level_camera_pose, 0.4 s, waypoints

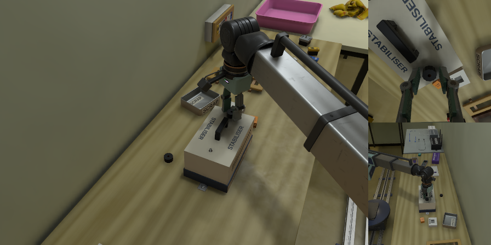R 120 515 621, 0 100 0, -49 0 87, 37. Camera 639, -2 67 75, 100 3 0
R530629405500600500451500587037

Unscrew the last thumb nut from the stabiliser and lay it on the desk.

R530629405500600499500501600037
